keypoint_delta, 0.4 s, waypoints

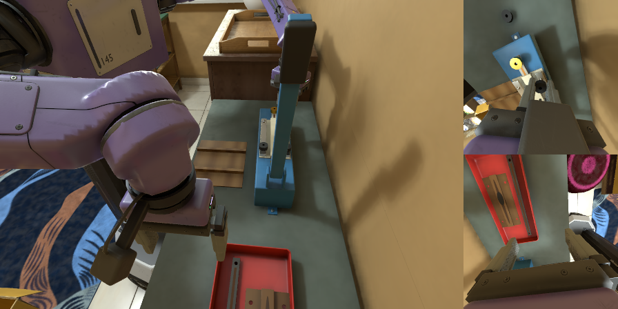R -81 329 170, 0 100 0, -99 0 12, 94. L 148 396 627, 0 100 1, 76 1 -65, 24. Base. Camera 524, -3 67 74, 100 4 0

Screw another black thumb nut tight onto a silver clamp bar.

R500500500500499498500500501 L499515496497499503502500494 B500500499
